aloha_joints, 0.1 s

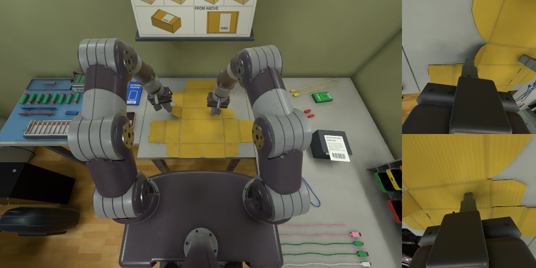R joints -12 44 22 82 19 31 -5, 494 -60 815, 0 17 -99, 1 -99 -17, 0. L joints 3 35 26 85 25 36 -23, 487 157 855, 1 -25 -97, 1 -97 25, 0. Torso joints 679. Base. Head 0 63. Camera 3 3 1535, 45 0 -89, 0 -100 0
[0.051, 0.616, 0.452, 1.489, 0.430, 0.634, -0.397, 0.00, -0.206, 0.775, 0.382, 1.430, 0.325, 0.538, -0.083, 0.00, 0.679, 0.000, 0.000, 0.000, 0.002, 1.100]

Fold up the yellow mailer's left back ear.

[-0.066, 0.616, 0.427, 1.500, 0.315, 0.604, -0.187, 0.00, -0.207, 0.785, 0.385, 1.423, 0.340, 0.536, -0.094, 0.00, 0.678, 0.000, 0.000, 0.000, 0.004, 1.098]
